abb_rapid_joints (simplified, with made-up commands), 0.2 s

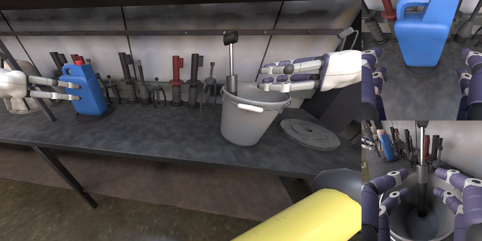R joints 137 110 -92 131 -70 56 -90, 526 -552 332, 85 47 -25, 49 -87 0, 67, tips 30 -46 234, 29 46 235, -29 46 234, -29 -46 234. L joints 126 55 -117 94 -81 32 -77, 954 381 233, 77 -40 -50, -46 -89 0, 202, tips 29 116 235, 29 -117 235, -29 -117 235, -29 117 235. Torso joints 551. Camera 154 -30 464, 78 -28 -56, -34 -94 0
T_ROB_R: MoveAbsJ [137.0,110.2,-91.7,131.4,-70.3,56.2,-90.2], v10, fine, tool0;
T_ROB_R: g_MoveTo 66.5;
T_ROB_R: Set_thumb [29.7,-45.7,234.3];
T_ROB_R: Set_index [29.5,46.4,234.6];
T_ROB_R: Set_middle [-29.5,45.6,234.3];
T_ROB_R: Set_ring [-29.5,-45.8,234.1];
T_ROB_L: MoveAbsJ [126.2,55.0,-117.5,94.0,-81.2,32.4,-77.0], v10, fine, tool0;
T_ROB_L: g_MoveTo 201.7;
T_ROB_L: Set_thumb [29.3,116.3,234.8];
T_ROB_L: Set_index [29.5,-116.7,234.6];
T_ROB_L: Set_middle [-29.5,-117.1,235.0];
T_ROB_L: Set_ring [-29.5,117.2,234.9];
Set_torso [550.8];

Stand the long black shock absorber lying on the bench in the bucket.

T_ROB_R: MoveAbsJ [137.6,110.6,-89.4,130.4,-67.8,59.3,-91.1], v150, fine, tool0;
T_ROB_R: g_MoveTo 66.1;
T_ROB_R: Set_thumb [29.7,-46.5,234.3];
T_ROB_R: Set_index [29.5,46.0,234.6];
T_ROB_R: Set_middle [-29.5,45.4,234.4];
T_ROB_R: Set_ring [-29.5,-45.7,234.1];
T_ROB_L: MoveAbsJ [126.3,54.8,-117.5,94.0,-81.2,32.6,-76.9], v10, fine, tool0;
T_ROB_L: Set_thumb [29.2,116.4,234.7];
T_ROB_L: Set_index [29.5,-116.8,234.5];
T_ROB_L: Set_middle [-29.5,-117.6,235.0];
T_ROB_L: Set_ring [-29.5,117.7,234.9];
